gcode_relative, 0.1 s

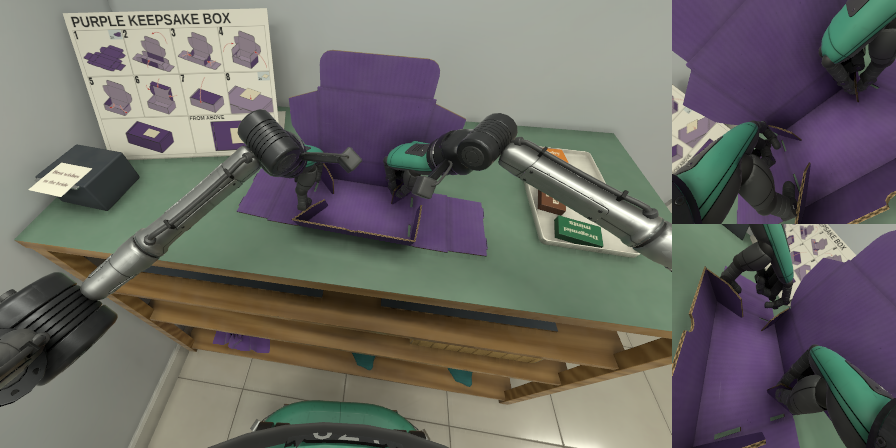R 536 -98 42, 12 -1 -99, 69 72 7, 0, tips 13 42 124, 16 53 126, 6 45 62, -10 43 56, -22 42 50. L 517 71 48, 0 0 -100, -99 17 0, 32, tips 14 -14 108, 16 -80 109, 6 -44 75, -10 -40 66, -21 -39 59. Base. Head 3 47. Camera 117 4 470, 61 3 -79, 5 -100 0

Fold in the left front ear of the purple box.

T2 G91 G1 X-8.3 Y-7.7 Z-3.2 A0.0 B0.0 C0.0 S32.7
